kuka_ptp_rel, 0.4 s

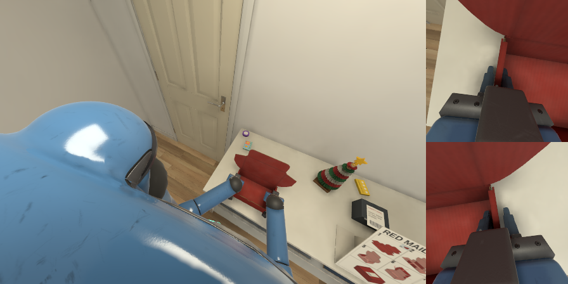R joints -23 -2 84 -17 -54 20, 503 -97 25, 53 -4 -85, 13 -98 12, 30. L joints -21 -8 90 -22 -60 35, 462 142 23, 48 15 -86, 13 -99 -10, 18. Torso joints 844. Base. Camera 86 44 912, 48 36 -80, 60 -80 0

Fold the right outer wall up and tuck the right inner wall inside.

R: PTP_REL {A1 -0.05, A2 -0.29, A3 1.23, A4 0.37, A5 -1.34, A6 -0.25}
L: PTP_REL {A1 -0.28, A2 -0.39, A3 0.99, A4 0.02, A5 -0.64, A6 0.00}
L: GRIP(30.8)
